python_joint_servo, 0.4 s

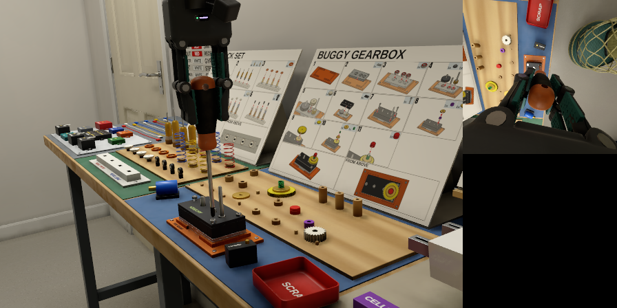R joints 103 42 79 113 -83 -84 11, 672 -107 203, 0 0 -100, -85 52 0, 30. Torso joints 709. Camera 213 -557 291, 73 64 -24, 65 -76 -6
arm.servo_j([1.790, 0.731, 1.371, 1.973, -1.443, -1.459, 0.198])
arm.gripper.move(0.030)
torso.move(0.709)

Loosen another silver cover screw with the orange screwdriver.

arm.servo_j([1.814, 0.729, 1.341, 1.972, -1.430, -1.437, 1.039])
arm.gripper.move(0.021)
